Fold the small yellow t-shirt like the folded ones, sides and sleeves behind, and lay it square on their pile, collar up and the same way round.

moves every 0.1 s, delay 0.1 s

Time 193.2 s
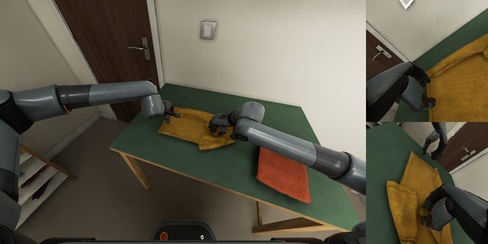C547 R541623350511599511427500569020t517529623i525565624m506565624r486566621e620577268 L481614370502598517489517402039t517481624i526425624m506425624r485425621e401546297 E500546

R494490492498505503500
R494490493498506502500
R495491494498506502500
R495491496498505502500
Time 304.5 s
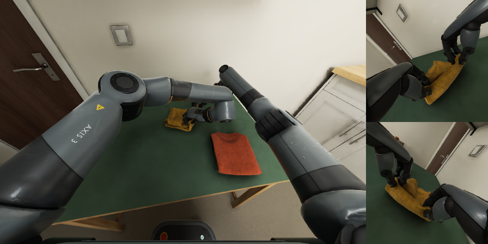C547 R522619394474596493404475511003t514546623i525562625m506568624r486559621e569569311 L512617365483596521583525450004t517456623i525438626m506433624r487443621e466543310 E500546

R513499502501503501500 L510499503501503501500
R514499501500503501500 L511499503500503501500
R515498501500503501500 L512498503500504501500
R516498502501504501500 L512498503501504501500
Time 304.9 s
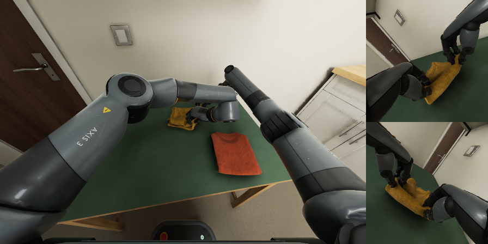C547 R528618395472596495405473515003t514546623i525562625m506568624r486559621e574571310 L517617367483596522580527446004t517456623i525438626m506433624r487443621e471544309 E500546

R516499501501504501500 L512499502501504501500
R516499501500504501500 L512499503501504501500
R517499501500505501500 L512498503501505501500
R517499501501505501500 L511498503501506501500
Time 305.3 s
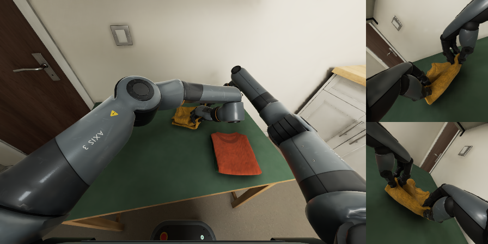C547 R534618396471596498406472520003t514546623i525562625m506568624r486559621e578572308 L522617368482596524577528442004t517456623i525438626m506433624r487443621e475545308 E500546

R518498500501505501500 L512499503501506501500
R518498500501505502500 L512499503501505501500
R518498500501506502500 L512499503500506501500
R518499500501506501500e517501491 L512498503501506501500e504504498
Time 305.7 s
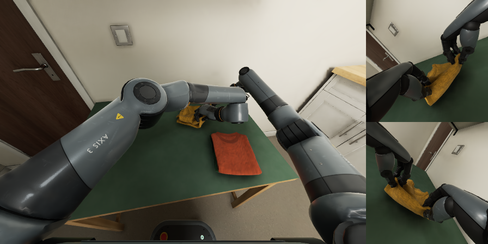C547 R542617396469595501409470527003t514546623i525562625m506568624r486559621e585574305 L527616370483595526571531437004t517456623i525438626m506433624r487443621e478545306 E500546

R518499499501506501500 L512498502501507501500e504505500
R518498497501507501500 L512499501501507501500e502504499
R519498496500508501500 L512498501501507501500e502503499
R519498495501508501500 L512498500501508501500e502503501
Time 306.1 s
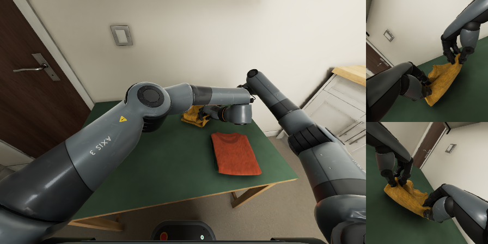C547 R551616396467594506413468537003t514546623i525562625m506568624r486559621e595576298 L533615371484594529563533430004t517455623i525438626m506433624r487443621e480547305 E500546

R519498494501508501500 L511499499501508501500e500502501
R518499493501508501500 L511499498501509501500e498500501
R516499492501508501500 L510499498501509501500e496501502
R515498492501508501500 L508498499501508501500e495500502
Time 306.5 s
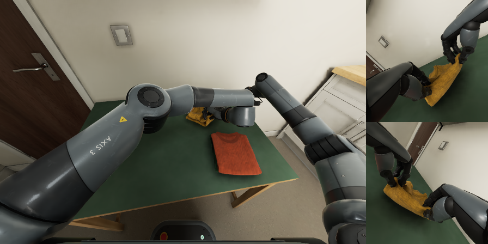C547 R559616393467594511419466547003t513546623i525562625m506568624r486559621e604577290 L538615371486594532553535423004t517455623i525438626m506433624r487443621e480548305 E500546

R514498492501508501500 L507498498501508500500e495498503
R513498492501508501500 L506498498501509500500
R512499491501508501500 L506498497501509501500
R511498490501508501500 L505498497501508501500
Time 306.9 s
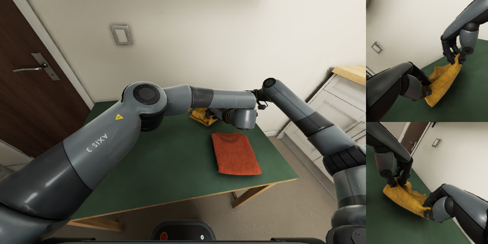C547 R564615390467593516424464555003t513546622i525562625m506568624r486559621e610577284 L541614370489593535544536418004t517455623i525438626m506433624r487443621e478547306 E500546

R511498489501508501500 L504498497501508500500
R510498489501508500500 L504498496501508500500
R508499490500508500500 L504498496500507500500
R507498490500507500500 L503498495500507500500
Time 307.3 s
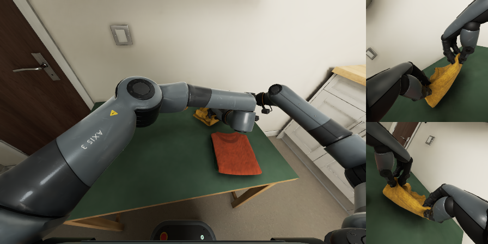C547 R569614385469593522433462564003t513546622i525562625m506568624r486559621e617575273 L544613369493592538532538413004t517455623i525438626m506433624r487443621e475544307 E500546

R507498489501507500500 L503498495501507501500
R507498489501507501500 L502498496501507501500
R506499490501506501500 L502499496500507500500
R505499491500505500500 L501499496500506500500
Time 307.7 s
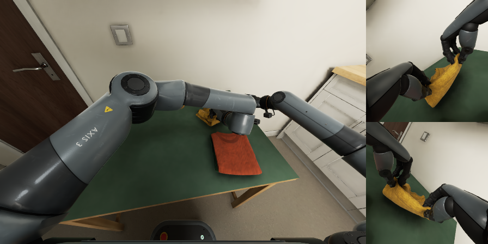C547 R572613381470592526441461570003t513546622i525562625m506568624r486559621e622572266 L545612367496592539523539411004t517455623i525438626m506433624r487443621e472542308 E500546

R504499491500505500500 L501499496500505500500
R503499492500505500500 L501498496500505500500
R501499495
hold
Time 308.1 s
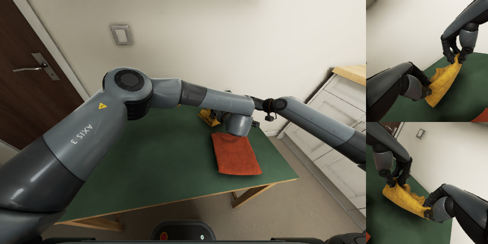C547 R574613378472592528446461574003t513546622i525562625m506568624r486559621e624569262 L546612366499592539516539409004t517455623i525438626m506433624r487443621e470540309 E500546

hold
hold
hold
hold
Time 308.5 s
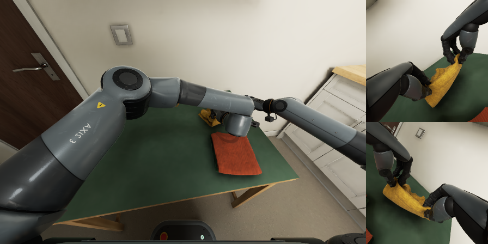C547 R574613377472592528446461575003t513546622i525562625m506568624r486559621e624569262 L546612366499592539516539409004t517455623i525438626m506433624r487443621e470540309 E500546

R500499500
R501499499501501500500 L500500499500501500500
R501498497501502500500 L500499498501502500500
R501498494500503499500 L499498497501503500500
R501498493500504500500 L499498496500503500500
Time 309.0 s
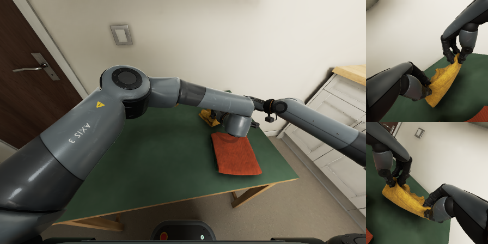C547 R574612377473592529447461575003t513546622i525562625m506568624r486559621e624568261 L546612365500592540514539409004t517455623i525438626m506433624r487443621e470540309 E500546

R501498492501504500500 L499498496500504500500
R501498491501504500500e504484491 L499498496501504500500
R501498491500504500500 L499498495501504501500
R501497490500505500500 L499498494500505501500
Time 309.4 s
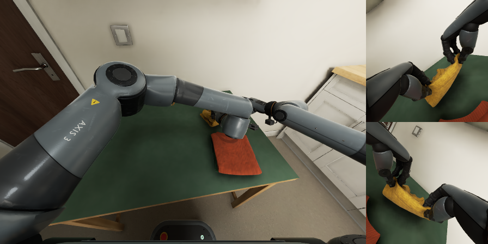C547 R574612373475592531453460579002t513546622i525562625m506568624r486559621e627561256 L546611363502591541508540409004t517455623i525438626m506433624r487443621e467538309 E500546

R501498489501505500500 L499497494500505500500
R501498489501505500500 L498497494501505500500
R500498489501505500500 L499498493501505500500
R500499488501505500500 L499498493501505500500
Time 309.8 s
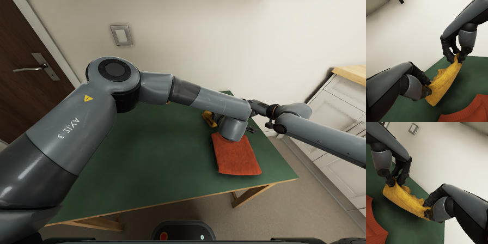C547 R575611369477591534458459581002t513546622i525562625m506568624r486559621e628559252 L545610361504591541502541409004t517455623i525437626m506433624r487443621e465536310 E500546

R499499488501504500500e502504485 L498498493500505500500
R499498488500505500500 L498498493500505500500
R499498488500505500500 L498498493500505500500
R499498488501504501500 L498498493501504500500
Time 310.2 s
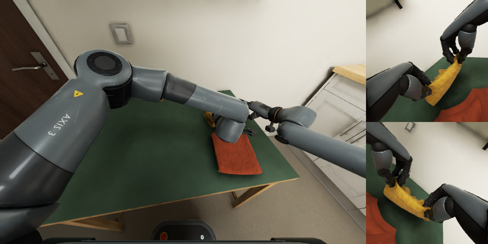C547 R575609363480591536464459584002t512546622i525561625m506568624r486559621e628560246 L545608358508591541495541409004t517455623i525437626m506433624r487443621e462533310 E500546

R499500488501504501500 L498499493501504500500
R499500488500504500500 L498499492500504500500
R499499489500504500500 L497499493500504500500
R498499490500504500500 L497499494500504500500
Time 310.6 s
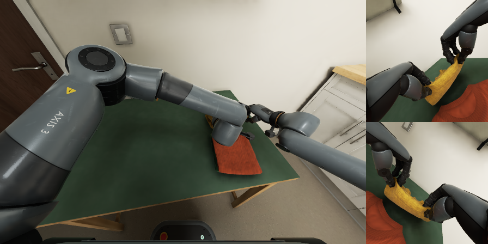C547 R574609358481591538469458585002t512546622i525561625m506569624r486559621e628566239 L544608355510591541490542410004t517455623i525437626m506433624r487443621e459531310 E500546

R498499491500503500500 L497499494500504501500
R499500492500503500500 L498499494500503501500
R498500492500503500500 L498499495500502500500
R499499493 L498500496500502500500
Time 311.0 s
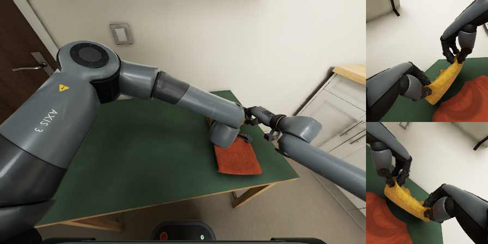C547 R573608354483590539474458587002t512546622i525561625m506569624r486559621e627571234 L543607352512591541485542411004t517455623i525437626m506433624r487443621e457529310 E500546

R499499495500501499500 L499500497500502500500
hold
hold
hold
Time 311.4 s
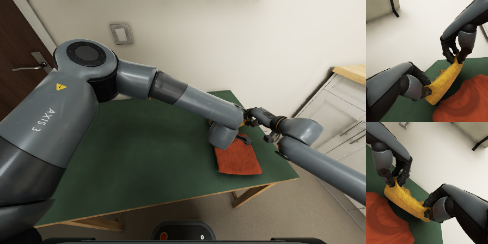C547 R573608353484591539475458587002t512546622i525561625m506569624r486559621e627572233 L543608351512591541484542411004t517455623i525437626m506433624r487443621e456529310 E500546

hold
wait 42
B498500500
B496500500
L499499499 B494500500
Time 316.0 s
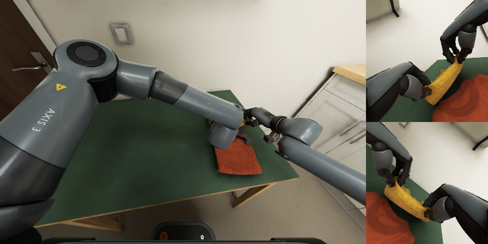C547 R573608353484591539475458587002t512546622i525561625m506569624r486559621e627572233 L543608351512591541484542411004t517455623i525437626m506433624r487443621e456529309 E500546

B493500500
B492500500
B491500500
B490500500
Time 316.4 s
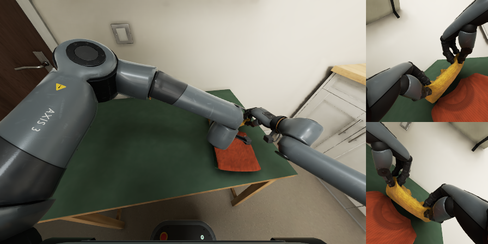C547 R573608353484591539475458587002t512546622i525561625m506569624r486559621e627572233 L543607351512591541484542411004t517455623i525437626m506433624r487443621e456529310 E500546

B488500500
B487500500
B486500499
B486500499
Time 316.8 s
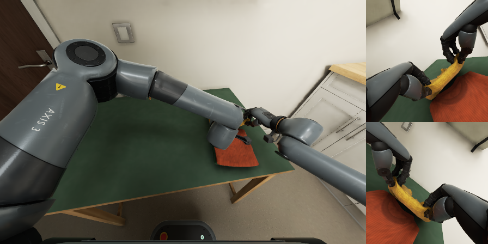C547 R573608353484591539475458587002t512546622i525561625m506569624r486559621e627572233 L543607351512590541484542411004t517455623i525437626m506433624r487443621e456529310 E500546

B485500500
B484500500
B484500500
B484500500
